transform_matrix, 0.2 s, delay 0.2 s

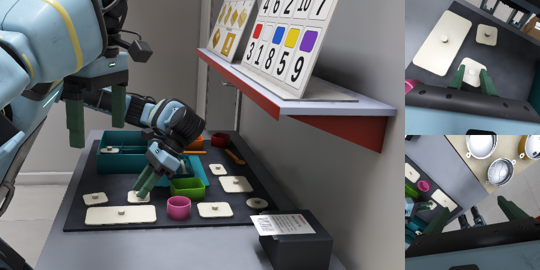R 311 -332 1140, -1 0 -100, -45 -90 1, 110. L 378 -29 885, -57 -16 -81, -26 97 -1, 34. Base. Camera 375 -954 1330, 16 94 -30, 99 -15 5
right matrix: 0.895 -0.446 -0.008 0.311 -0.446 -0.895 -0.003 -0.332 -0.006 0.007 -1.000 1.140; gripper: 0.110
left matrix: -0.780 -0.259 -0.570 0.378 -0.204 0.966 -0.160 -0.029 0.592 -0.009 -0.806 0.885; gripper: 0.034
base: 0.000 0.000 0.000

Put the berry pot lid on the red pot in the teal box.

left matrix: -0.780 -0.259 -0.570 0.378 -0.203 0.966 -0.161 -0.029 0.592 -0.010 -0.806 0.885; gripper: 0.000
